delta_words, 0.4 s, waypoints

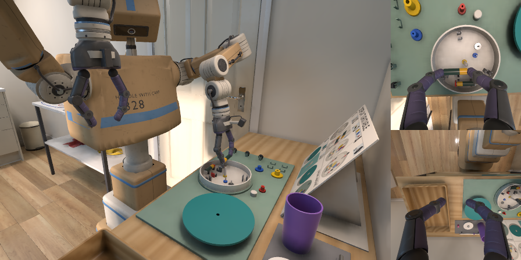R -189 115 423, 0 100 0, 61 0 79, 40, tips 0 -29 146, 0 28 146. L 112 325 671, 15 98 -10, -58 1 -82, 44, tips 0 30 146, 0 -31 146. Base. Camera 410, 0 32 95, 100 -1 0

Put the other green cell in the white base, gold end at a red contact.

R right 1 tipaway 0 open 1t500500500i500500500 L left 33 down 28 near 6 tipleft 1 close 14t500491498i500513497 B500499500
